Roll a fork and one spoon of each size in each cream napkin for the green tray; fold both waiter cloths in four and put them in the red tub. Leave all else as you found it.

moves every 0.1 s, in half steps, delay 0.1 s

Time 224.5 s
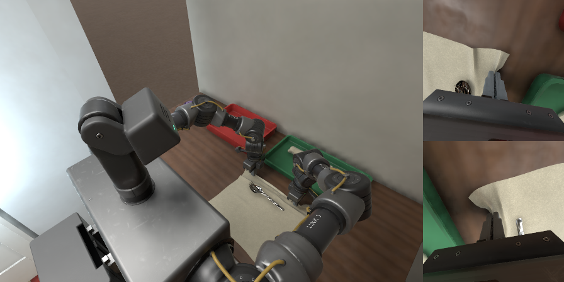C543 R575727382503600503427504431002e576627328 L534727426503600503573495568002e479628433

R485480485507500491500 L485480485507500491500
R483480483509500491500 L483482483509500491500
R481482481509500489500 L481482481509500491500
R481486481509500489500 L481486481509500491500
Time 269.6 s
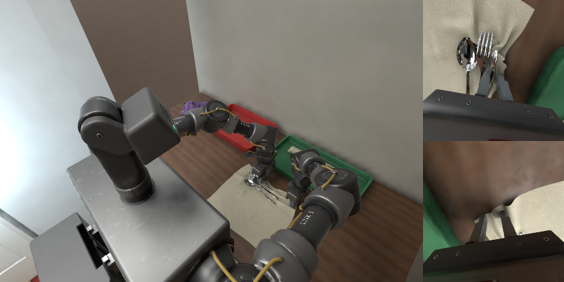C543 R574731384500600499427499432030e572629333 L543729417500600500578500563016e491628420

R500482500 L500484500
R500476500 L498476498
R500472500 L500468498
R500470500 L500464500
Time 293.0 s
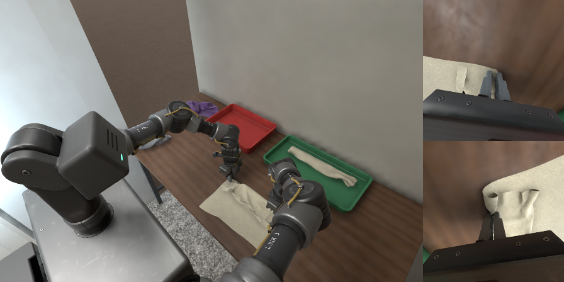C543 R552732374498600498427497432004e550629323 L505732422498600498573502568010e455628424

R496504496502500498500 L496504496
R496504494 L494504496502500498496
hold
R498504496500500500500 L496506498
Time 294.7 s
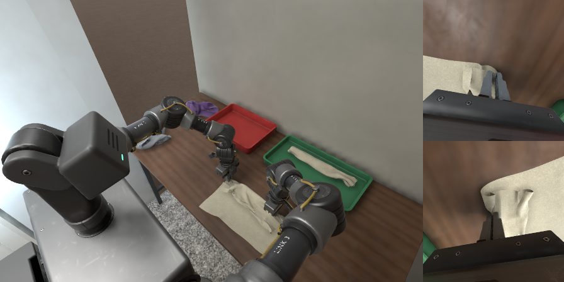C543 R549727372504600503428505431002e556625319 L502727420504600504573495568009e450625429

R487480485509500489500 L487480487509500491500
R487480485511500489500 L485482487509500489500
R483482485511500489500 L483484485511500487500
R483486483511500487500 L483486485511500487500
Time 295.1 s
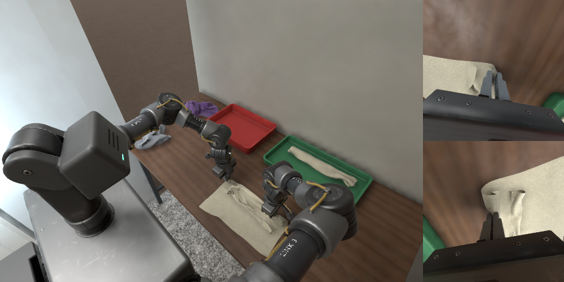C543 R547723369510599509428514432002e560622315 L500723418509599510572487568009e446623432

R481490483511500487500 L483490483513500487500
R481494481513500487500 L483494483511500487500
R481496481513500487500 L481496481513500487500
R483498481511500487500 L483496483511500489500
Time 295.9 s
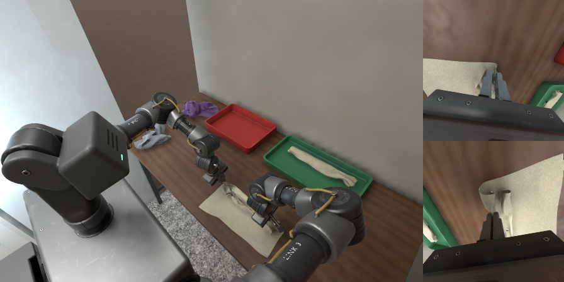C543 R541721363524594523432533435002e562621312 L494721412524594523569467565008e440624434

R500500500
hold
hold
hold
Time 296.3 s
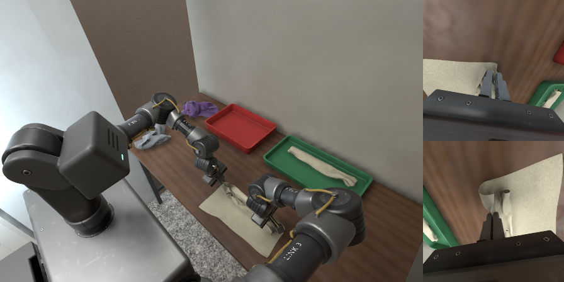C543 R541721363525594524432534436002e562622312 L494721412525594524568466564008e440624434

hold
hold
hold
hold
R498500496502500498500 L498500498
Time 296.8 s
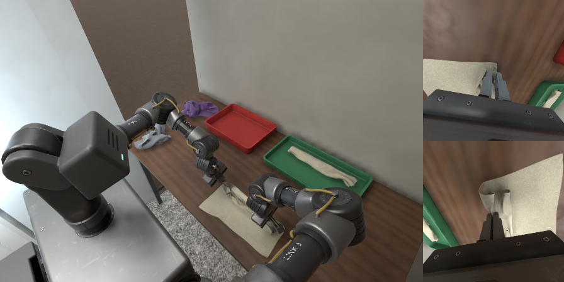C543 R541721363525594524432534436002e562622312 L494721412525594524568466564008e440624434

R494502494502500496500 L494500494502500498500
R489502489504500494500e493500509 L489502491506500494500e500500502
R485502485505500492500e491504511 L485502487507500491500
R483502481509500489500e491506511 L483502485507500491500
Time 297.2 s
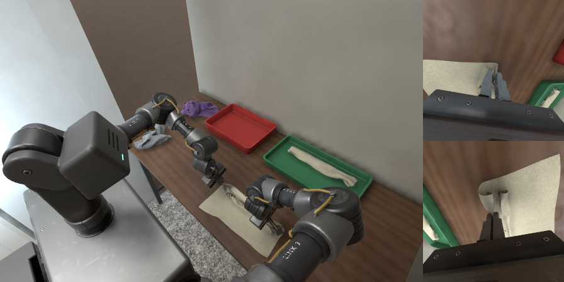C543 R540721362527593525433537436002e561622313 L492721411527593526568463563008e440624434

R481504481509500489500 L483502481507500491500
R481506481509500491500 L483506481507500491500
R481508481507500491500 L483508483509500491500
R483510481507500491500 L481512483509500491500
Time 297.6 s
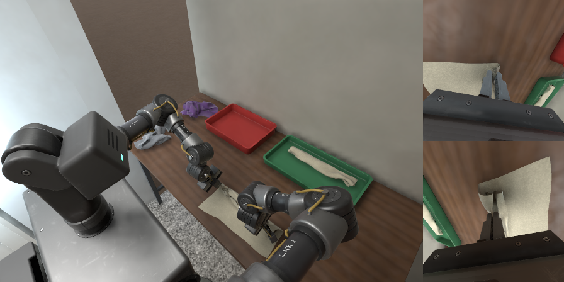C543 R536722358533589531435545439002e559624315 L489722408532590530565456562008e440626434

R481512483507500491500 L483512483507500491500
R483514483507500491500 L483514485507500491500
R485514485507500491500 L485514485508500493500
R487518487506500494500 L485516485508502493500
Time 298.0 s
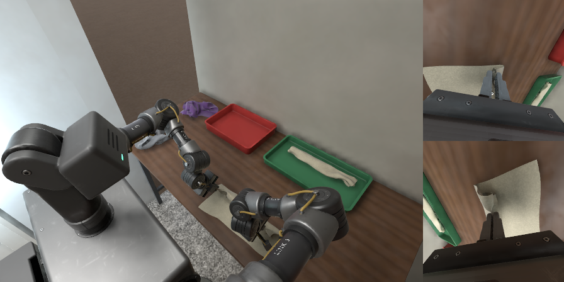C543 R533724356537586534437550441002e556628317 L486724405537587534563450559008e441630433

R487518489506500494500 L489516487506500494500
R491514491 L491516491504500496500
R492510495504500496500 L494510494
L496506498502500498497
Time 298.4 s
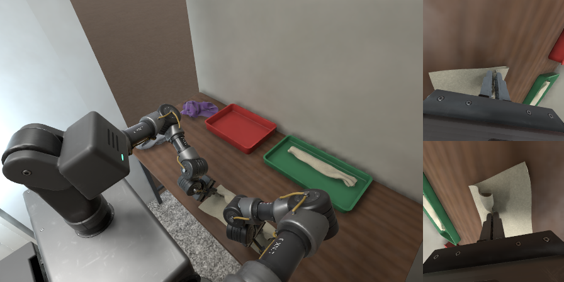C543 R531727353540583538440555442002e552632320 L484727403540584538561445557008e441635431

hold
R500500500
hold
hold
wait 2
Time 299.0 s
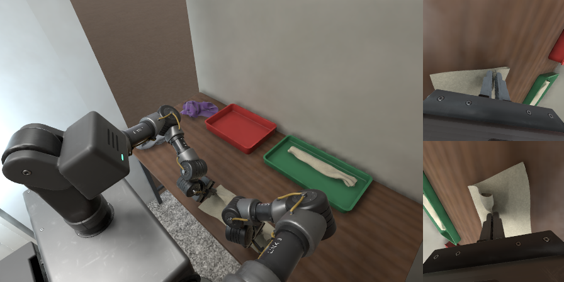C543 R530728353541583538440556443002e552634320 L484727403541583538561444557008e441636431

R500500500500500500510 L500498500500500500506
R500498500500500500514 L500498500500500500509
R502496500
R502496500500500502505 L500496500500500500509
R502496500
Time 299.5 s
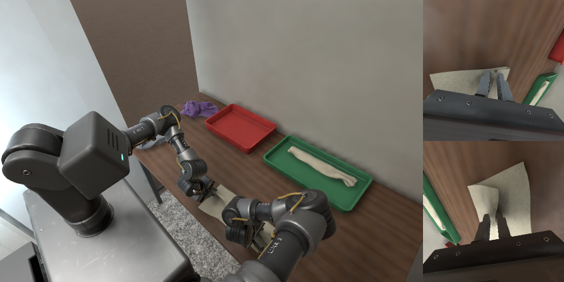C543 R530727353541583538440556443016e552633320 L484727403541583538561444557017e441636431

R500496500 L502496500
R498496498 L500496498500500502500
R498496498498502502503 L498496498498500502504
R496494496496502504500 L496494496496500504500
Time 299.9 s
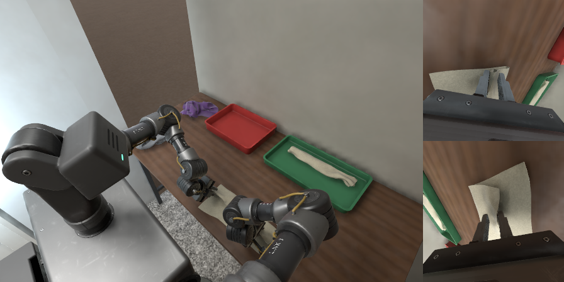C543 R530727353540583538440556443020e552633320 L484727403541583538561444557020e442636431

R496488494494500506500e512480497 L494490496494500506500
R493482492491500511500e516470495 L493482492491500511500
R493478492487500513504 L493478492487500515503
R496476494485500517500 L496474494485500515500
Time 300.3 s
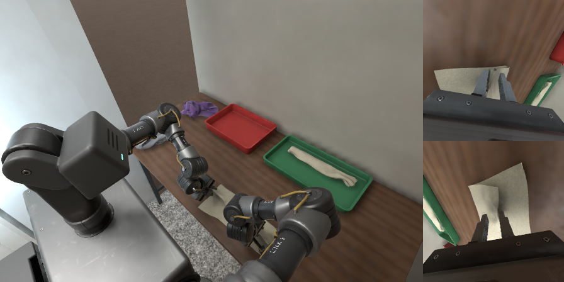C543 R530725352537586535437551441023e554630319 L483725402537586535563449558024e442633431

R498476498483500517500 L500476500483500517500
R511478509479500520500 L511480509482500521500
R520482521478500524504 L522482520478500524505
R530484530476500526500 L530484528476500526500
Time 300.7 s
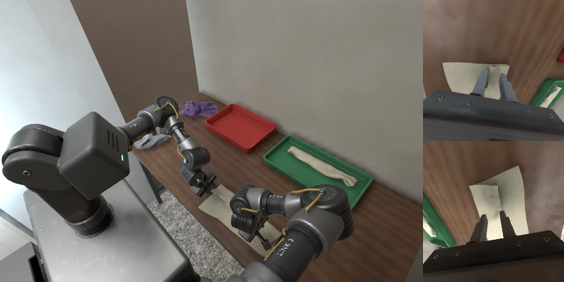C543 R529721352529592527433540437027e559623316 L482721401529592527567460563027e441626433

R532486532476500528500 L534484532476500526500e502464504
R533486534476500526500 L536486531476500526500e516466497
R532486532478500526500 L534486530476500524500
R526488528482500521500 L528488524479500520500
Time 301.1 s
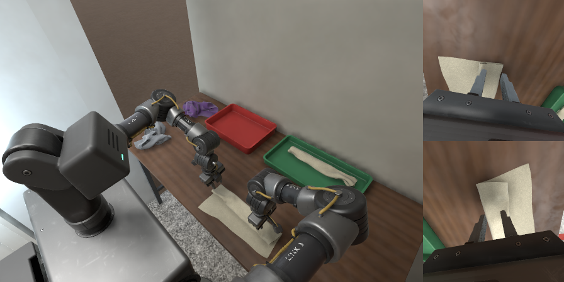C543 R535718358511599510428515433031e563619312 L489718407511599511572484567032e441620434

R518490521485500517503 L521490518485500515503
R509494511 L511494511491500509500
L504496504
hold
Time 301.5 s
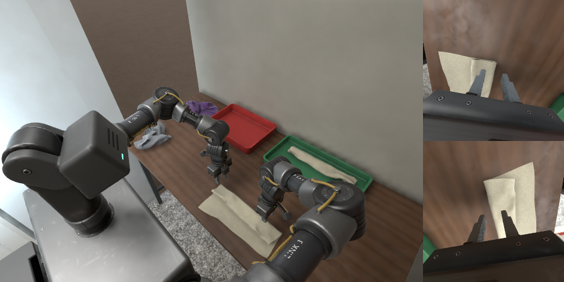C543 R539716362500600500427500432034e561617313 L493716411501600501573499568035e444617433

hold
hold
hold
R502508498498500502500 L500510500500500502500
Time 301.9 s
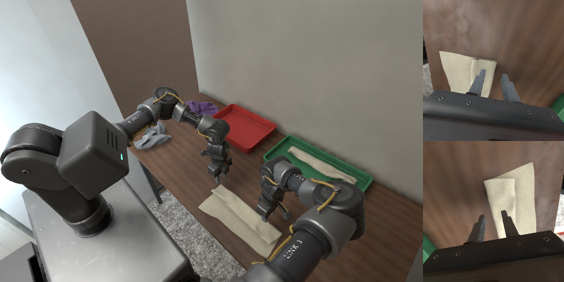C543 R539716362500600500427500432034e561617313 L493716411500600500573500568035e444617433

R502518496496500504500 L498518500498500504500
R502530494494500506500 L498530498496498506500
R501536492494500506500 L500536500494498506500
R502536494494500504500 L500538500494500506500
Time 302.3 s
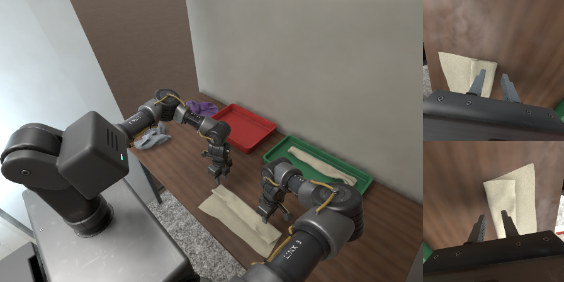C543 R539719361498600498427497432034e561620314 L493718411498600499573502568035e446619432

R502532496496500504500 L498534500496500504500
R500528498 L498528498498500502500
R500524498 L498524498
R500522498 L500522500
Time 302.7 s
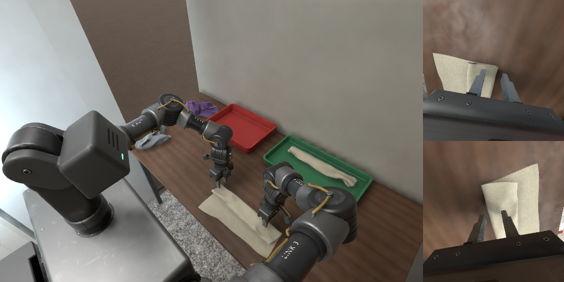C543 R540725361494600495427493432034e560624314 L493725411495600496572507569035e447624430

R502520500 L500520502
R500518500 L500520500
R500514500 L500514500
R500508500 L500508500
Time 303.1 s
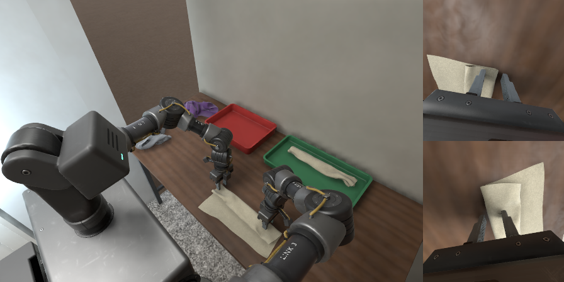C543 R540729360495600495427493432034e559627314 L493729411495600496572507569035e448627429

hold
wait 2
R498500500
R498502500 L500502500
R498504498 L500504500
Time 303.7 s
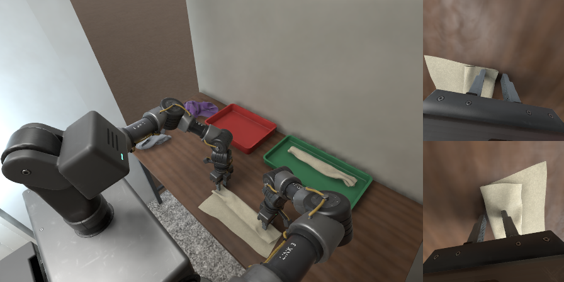C543 R540730360495600495427493432034e559628315 L493730411495600496573507569035e448628429

R500504498 L500506498
R500504500 L500504498
R500504500 L500504498
R500504500 L500504500
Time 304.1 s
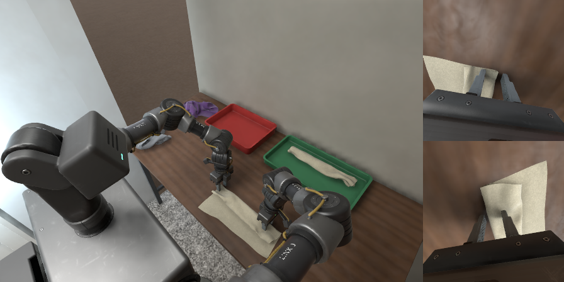C543 R540731360495600495427493432034e558628315 L493731411495600496573507569035e448628429

R500504500 L500506500
R500504500500500500497 L498506500500500500496
R500504498 L498506498
R500504498500500498492 L498506498500500500492
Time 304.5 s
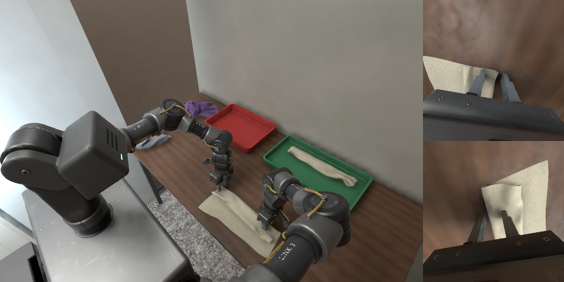C543 R540731360495600495427493432034e558629315 L493732411495600496573507569035e448629429

R498504498 L496506496500500500500
R498504498502498496492 L496504496502500498494
R496504496 L496504496
R498504496504500498495 L496506496502500498492
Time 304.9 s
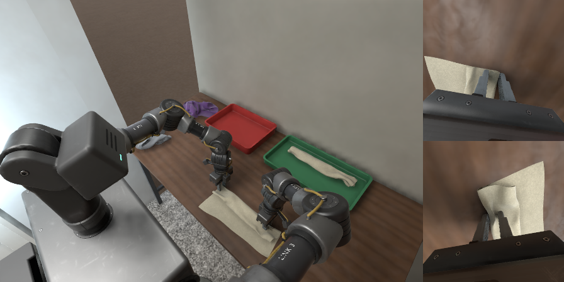C543 R539731360495600495427493432021e558629315 L493732411495600496573506568022e448629429

R498504496504500498500 L496506496502500498500
R498504496504500498494 L494504496504500498495
R496504494502500498500 L494504496502500498500
R496504494502500498497 L494506496502500498496
